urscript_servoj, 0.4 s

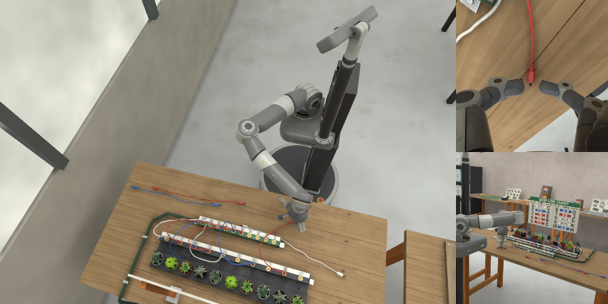R joints -47 83 81 102 123 -95 51, -10 550 45, 0 1 -100, 57 -82 -1, 20, tips 0 -23 158, 30 124 157, 0 21 160, -30 125 157. Torso joints 786. Base. Camera 54 1044 1547, 22 -45 -86, -95 -29 -9
servoj([-0.8129, 1.4563, 1.4072, 1.7781, 2.1452, -1.6544, 0.8973])
rq_move(221)
set_thumb([0.000, -0.023, 0.158])
set_index([0.030, 0.124, 0.157])
set_middle([0.000, 0.021, 0.160])
set_ring([-0.030, 0.125, 0.157])
set_torso([0.786])
set_base([0.000, 0.000, 0.0000])

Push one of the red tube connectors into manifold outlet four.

servoj([-0.8222, 1.5017, 1.3765, 1.7582, 2.0968, -1.6357, 0.8840])
set_middle([0.000, 0.020, 0.160])
set_torso([0.785])
set_base([0.000, 0.000, -0.0001])
